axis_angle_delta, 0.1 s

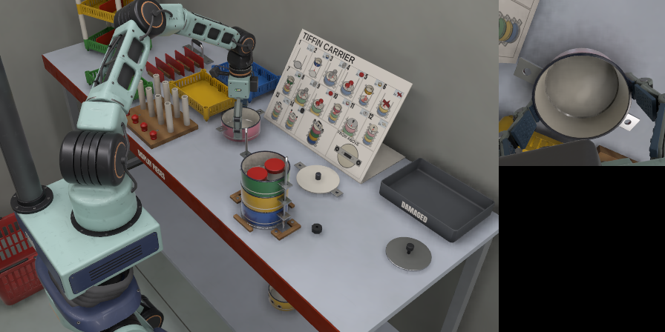R 592 259 29, 0 1 -100, -71 -71 -1, 119. Base. Camera -271 -872 1011, 48 61 -63, 78 -62 0

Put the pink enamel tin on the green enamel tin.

position: 0.0 0.0 0.9; rotation: 0.00 0.00 1.00 1.5; gripper: 11.0
base: 0.0 0.0 0.0
